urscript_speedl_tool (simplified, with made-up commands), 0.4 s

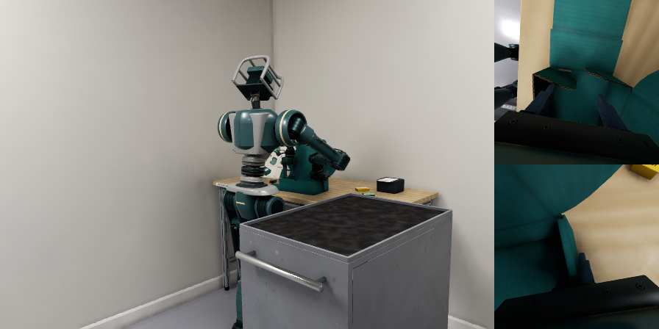R 447 508 2374, 27 93 26, 75 -3 -66, 11. L 258 444 2496, -3 100 1, 73 1 69, 77. Base. Camera 533, 0 14 99, 100 3 0

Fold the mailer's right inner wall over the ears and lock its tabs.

right: speedl(in_tool([-0.003, 0.002, 0.008, 0.00, 0.01, 0.01]), a=5)
right: rq_move(223)
left: speedl(in_tool([0.000, 0.000, 0.000, 0.00, 0.00, 0.00]), a=5)
left: rq_move(74)
set_base([0.000, 0.000, 0.000])
